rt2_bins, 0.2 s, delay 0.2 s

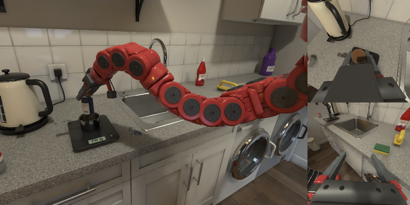R 620 -38 139, -2 90 -43, 99 -3 -11, 80. L 174 865 159, 25 68 -69, 94 -34 1, 39. Camera -354 456 403, 89 22 -39, 25 -97 4

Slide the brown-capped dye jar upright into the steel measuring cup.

0 128 128 128 128 128 128 0 128 127 108 130 130 126 164
